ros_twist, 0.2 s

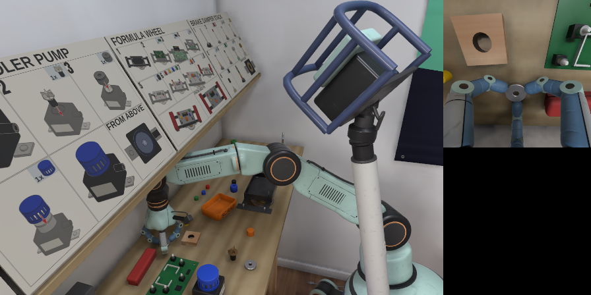R 478 435 -3, 0 0 -100, 10 99 0, 30, tips 0 -25 131, 19 11 129, -20 11 129. Base. Camera -172 880 691, 60 -67 -43, -76 -65 -4

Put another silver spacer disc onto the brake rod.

twist: {linear: {x: 0.000, y: 0.000, z: 0.000}, angular: {x: 0.00, y: 0.00, z: 0.00}}
gripper: {position: 0.014}
thumb: {thumb_x: 0.000, thumb_y: 0.009, thumb_z: -0.003}
index: {index_x: -0.007, index_y: -0.003, index_z: -0.001}
middle: {middle_x: 0.007, middle_y: -0.003, middle_z: -0.001}
cmd_vel: {linear: {x: 0.000, y: 0.000}, angular: {z: 0.00}}
